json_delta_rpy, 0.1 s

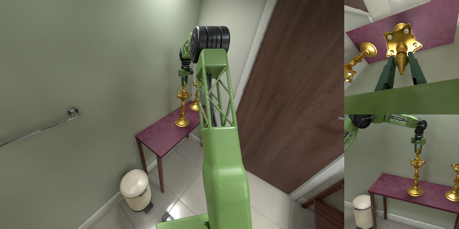R 983 -67 1110, 0 0 -100, -62 78 0, 31. Base. Head -9 35. Camera 27 182 1504, 81 -12 -58, -15 -99 0

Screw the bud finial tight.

{"arm": {"position": {"x": 0.0, "y": 0.0, "z": -2.1}, "rotation": {"roll": 0.0, "pitch": 0.0, "yaw": -0.3}, "grip": 0.01}}
